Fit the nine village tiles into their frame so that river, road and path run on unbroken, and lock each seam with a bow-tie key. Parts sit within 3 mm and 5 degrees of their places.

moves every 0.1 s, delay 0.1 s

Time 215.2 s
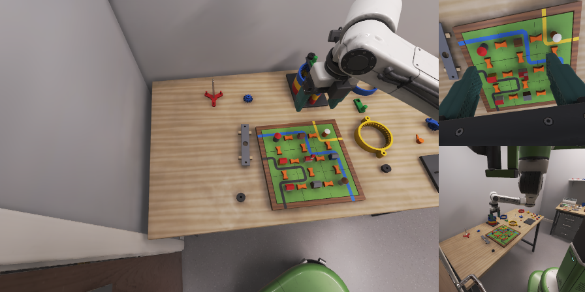C566 R562619334500600500599500511080e625573277 E470565

hold
hold
hold
hold
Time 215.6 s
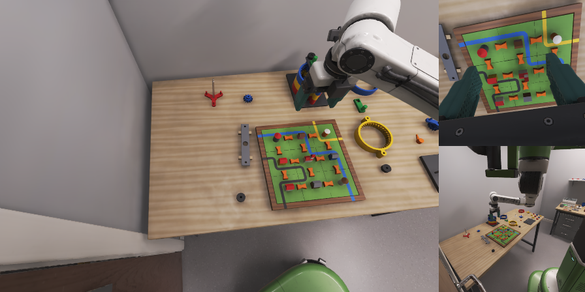C566 R562619335500600500599500511080e625573277 E470565

hold
hold
hold
hold
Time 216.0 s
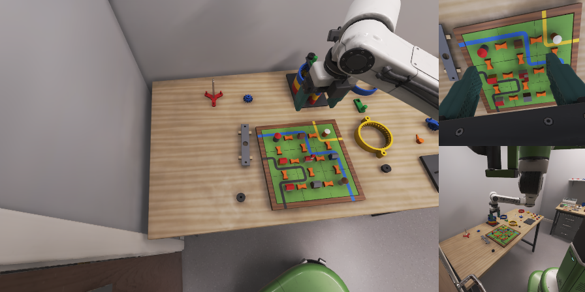C566 R562619335500600500599500511080e625573277 E470565

done
